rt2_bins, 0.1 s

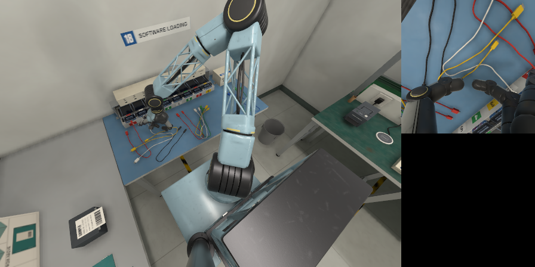R 564 76 880, 10 8 -99, 78 62 13, 15, tips 0 -20 158, 30 125 157, 0 18 159, -30 125 157. Base. Camera -3 164 1631, 44 -31 -85, -57 -82 0

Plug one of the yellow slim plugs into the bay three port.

0 129 131 128 128 128 154 229 128 128 128 128 128 128 128 128 128 128 128 128 128 128 128
